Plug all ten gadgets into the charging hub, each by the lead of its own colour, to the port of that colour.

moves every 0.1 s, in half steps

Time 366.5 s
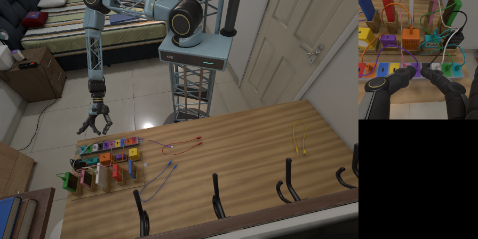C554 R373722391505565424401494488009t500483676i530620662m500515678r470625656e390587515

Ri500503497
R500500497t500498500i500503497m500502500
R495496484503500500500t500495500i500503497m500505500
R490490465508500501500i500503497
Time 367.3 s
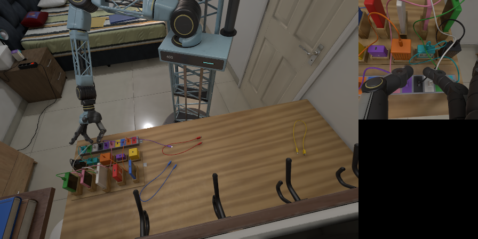C554 R368718373504575434401495488018t500478676i530617664m500520678r470625656e385575489

R475488416512502503500e496462384
R476494423507500502500i500505496e498486403
R482508441i500505496e499504433
R488518469i500505496e497518470
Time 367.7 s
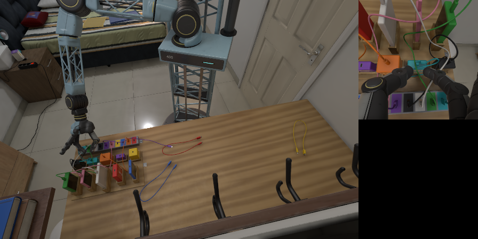C554 R363719358504578437401495487018t500478676i530622660m500520678r470625656e384571467

R497520490i500504497e495524494
Re497514502
hold
R500500500
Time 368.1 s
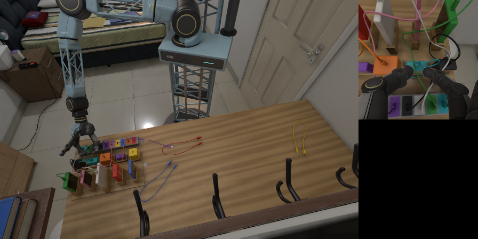C554 R363721358504578437401494488018t500478676i530624658m500520678r470625656e384573466

hold
R501508494
R503520485
R503528478
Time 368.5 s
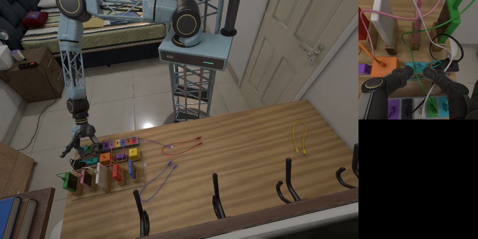C554 R363724356504578437401494488018t500478676i530624658m500520678r470625656e383576465

R500528477
R501522482
R502516486
R501510492
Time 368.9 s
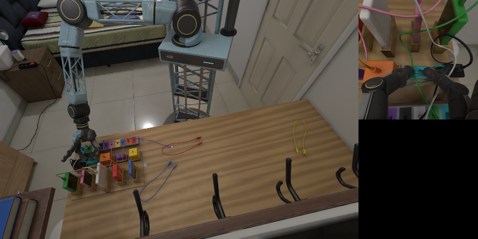C554 R363728352504578437401495488018t500478676i530624658m500520678r470625656e383581461

R501506494
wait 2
Rm500501501
Rt500504500m500498501
Rt500505500m500496500
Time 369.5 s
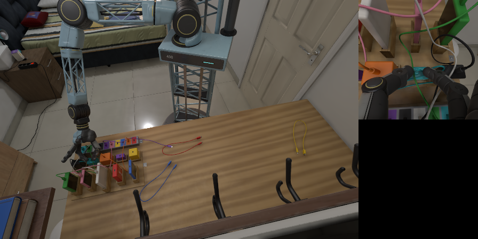C554 R363729351503578437401494488016t500479676i530624658m500519678r470625656e383582461

Rt500505500m500495500
Rt500505500m500495500
Rt500499500m500495500
Rt500499500m500495500
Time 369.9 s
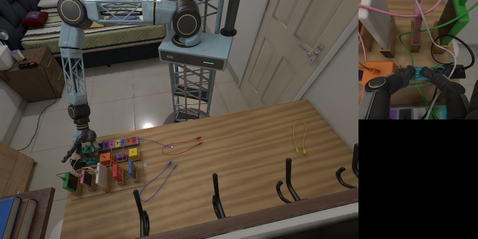C554 R363729351503578437401494488009t500482676i530624658m500514679r470625656e383582461

Rm500494500
Rm500494500
Rm500493499
Rm500492499
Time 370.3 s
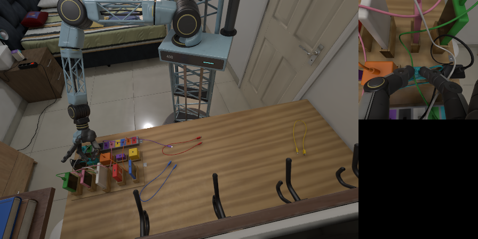C554 R363729351503578437401494488007t500480676i530624658m500511679r470625656e383582461

Rt500504499m500493497r500499501
Rt500515494i500498501m500478489r500495504
Rt500526488i500495504m500462477r500493506
Rt500534482i500492507m500451465r500493506
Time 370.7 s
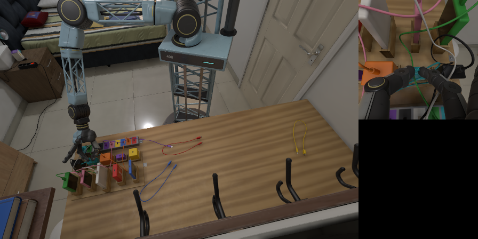C554 R363729351503578437401494488003t500483676i530617663m500510679r470620661e383582461

Rt500533482i500493505r500492506
Ri500494504m500452465r500492506
R500498500i500495503r500492506
Ri500492505r500492505
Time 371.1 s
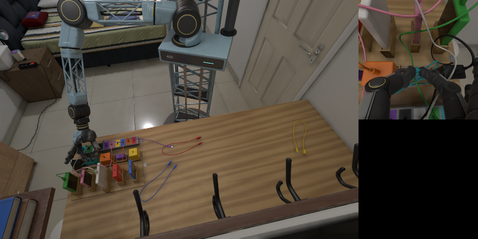C554 R363729351503578437401494488001t500484675i530610668m500509679r470611667e383582461

Ri500492505r500492505
R500496500i500492505r500492505
Ri500494503r500492505
hold
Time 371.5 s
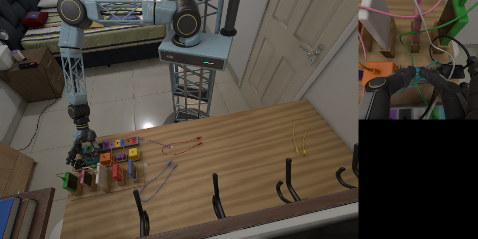C554 R363728351503578437401494488001t500484675i530601674m500509679r470602673e383581461

hold
Ri500502498r500502498
Ri500517489r500515490
Ri500518488r500518488
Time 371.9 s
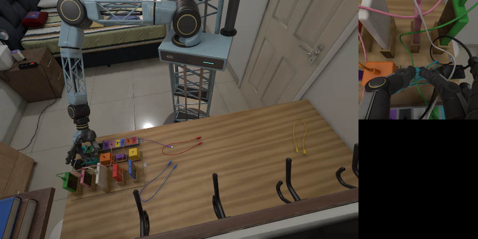C554 R363728351503578437401494488001t500484675i530609669m500509679r470607670e383581461

Ri500518487r500518487
Ri500513490r500515489
Ri500509493r500510491
hold
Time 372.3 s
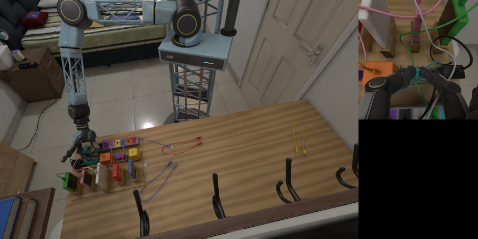C554 R363728351503578437401494488001t500484675i530626656m500509679r470624657e383581460

hold
hold
hold
R500506500
R500514500
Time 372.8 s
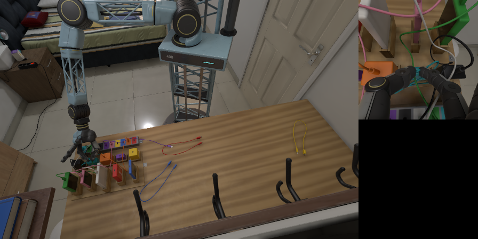C554 R363729351503578437401494488001t500485675i530626656m500509678r470625655e383582460

R500518500
R500522500
hold
R500522500
hold
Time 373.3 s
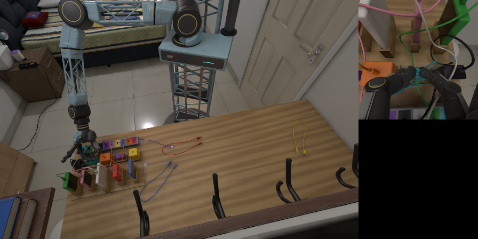C554 R363729351504577436401494487001t500485674i530626656m500509678r470625655e383583461

hold
R500524500
R500528500
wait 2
R500514500t500504500i500499501m500475486r500499502
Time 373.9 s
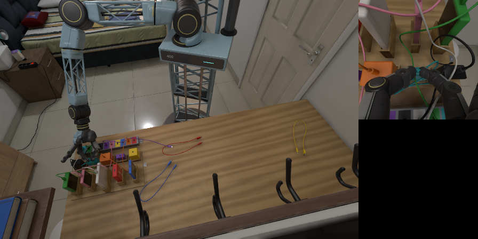C554 R363729351504577436401494487000t500485674i530626656m500509678r470625655e383583461

R500500500t500494502m500511500
R500498500t500494502m500512500r500499502
R501496504t500495502m500514500
R502488509t500497501m500509500
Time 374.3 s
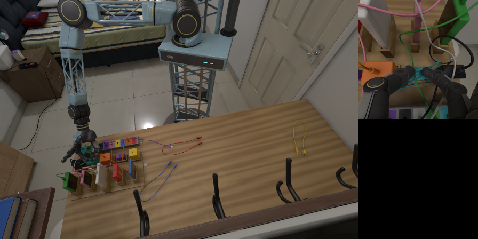C554 R363729352504578437401494488016t500480676i530625657m500519678r470624657e383582461

R500480513t500499500m500501500
R499468518t500501499m500497500
R499456521m500495500
R500442520
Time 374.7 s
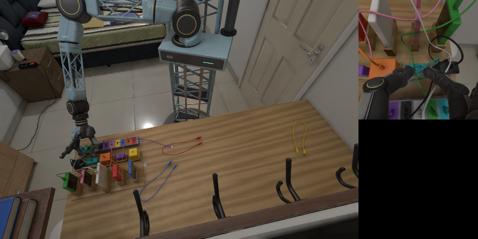C554 R363722355503578437401494488017t500480676i530625657m500520678r470623658e383575464

R501432514
R500428510
R499432508
R499458506
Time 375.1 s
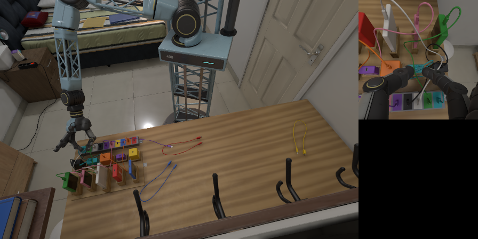C554 R363707358503578437401494488014t500480676i530625657m500518678r470623658e387561467

hold
hold
hold
hold
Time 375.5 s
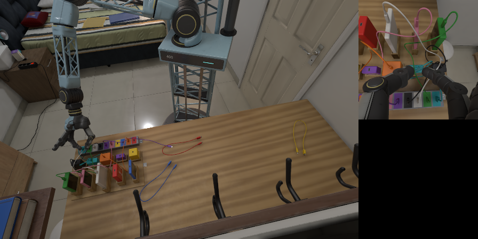C554 R363706358503578437401494488014t500480676i530625657m500518678r470623658e387559466

hold
hold
R500502500
hold
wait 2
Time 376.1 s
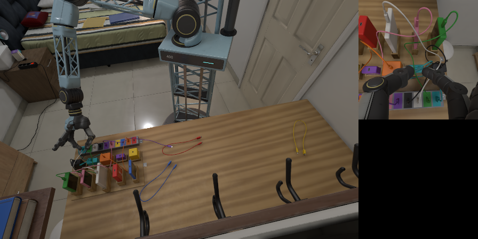C554 R363706358503578437401494488014t500480676i530625657m500518678r470623658e387559466

Rt500497502m500504502
Rt500479507m500521506
Rt500458507m500547506
Rt500440501m500562500
Rt500446495m500554494
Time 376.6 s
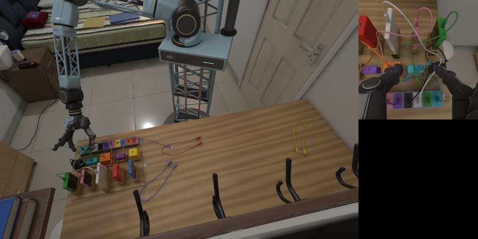C554 R363706358503578437401494488088t500447684i530625657m500558685r470623658e387559466

Rt500463493
Rt500479494
Rt500488496
hold
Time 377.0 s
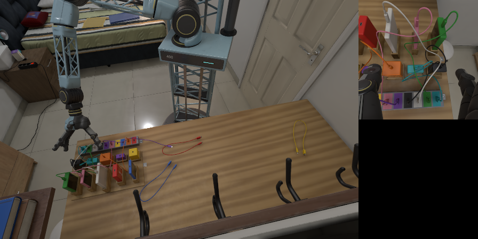C554 R363706358503578437401494488152t500410677i530625657m500590678r470623658e387559466

R508492501t500501499m500496500
R521478504503504500500t500507500m500492500
R542470508508512501500t500510500m500490500
R570472512513522500500t500511499m500490500
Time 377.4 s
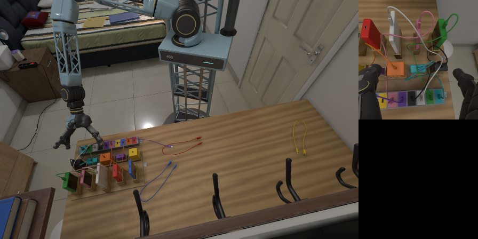C554 R367702359501579439401494492145t500414677i530625657m500583678r470623658e389554468

R591480513517532499500t500510499m500490500
R603486516522538498500t500508500m500489500
R606490516526542498500t500507500m500489500
R605494512526544495500t500506500m500488500
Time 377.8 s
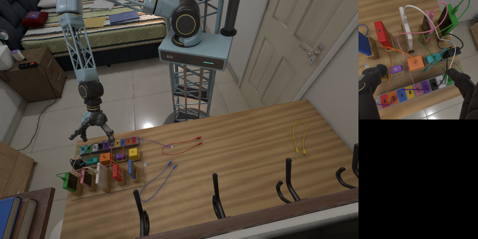C554 R388698363486587454402494519122t500424676i530625657m500570678r470623658e391548468

R603498512527546492500t500507500m500488500e517474424
R598500513525546490500t500507500m500488500
R595500512526546488500t500508500m500489500
R593500512525546486500t500508500m500489500e523482412
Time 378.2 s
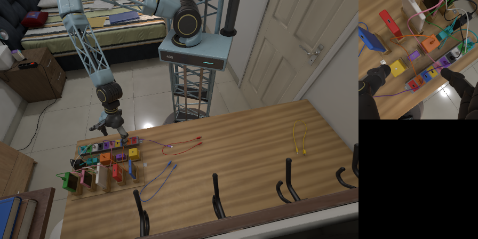C554 R409698367480595477414494550101t500432676i530625657m500556678r470623658e395543452

R591500510525548483500t500509500m500488497e518494423
R587502511524548482500t500509499m500488491e514504433
R587506511521548478500t500510500m500488487e508514445
R587510511518548478500t500510499m500490485e499524460
